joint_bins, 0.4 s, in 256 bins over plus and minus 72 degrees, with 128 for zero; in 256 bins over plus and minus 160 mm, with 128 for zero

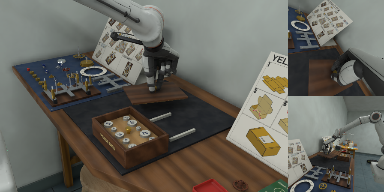R joints 2 22 97 29 45 -81, 696 84 98, 0 1 -100, 77 64 0, 7, tips 22 53 176, 33 80 178, 9 82 179, -14 60 80, -31 59 72. Torso joints 469. Base. Camera 178 -754 555, 44 78 -45, 87 -49 1

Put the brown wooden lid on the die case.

128 113 140 117 116 163 0 128 128 128 128 128 128 128 128 128 127 129 128 128 128 128 128 128 128 128
